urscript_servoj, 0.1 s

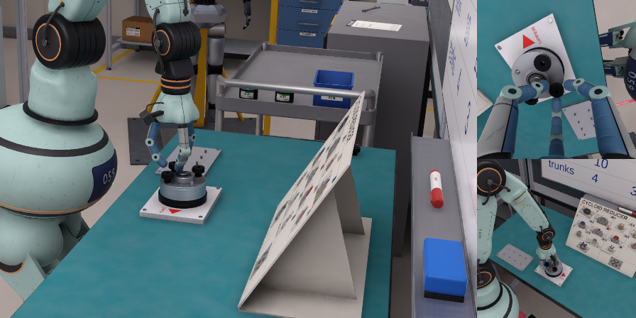R joints 25 7 142 10 23 -161, 249 -127 83, 0 0 -100, -60 80 0, 28, tips 0 -22 146, 19 11 147, -19 11 147. Torso joints 262. Base. Camera 662 -1606 656, -17 92 -34, 98 20 5
servoj([0.4441, 0.1300, 2.4745, 0.1732, 0.4039, -2.8165])
rq_move(204)
set_thumb([0.000, -0.022, 0.146])
set_index([0.019, 0.011, 0.147])
set_middle([-0.019, 0.011, 0.147])
set_torso([0.262])
set_base([0.000, 0.000, 0.0000])

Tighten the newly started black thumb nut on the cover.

servoj([0.4442, 0.1364, 2.4749, 0.1769, 0.3977, -2.9252])
rq_move(242)
set_thumb([0.000, -0.017, 0.146])
set_index([0.014, 0.008, 0.147])
set_middle([-0.015, 0.008, 0.147])
set_base([0.000, 0.000, 0.0001])
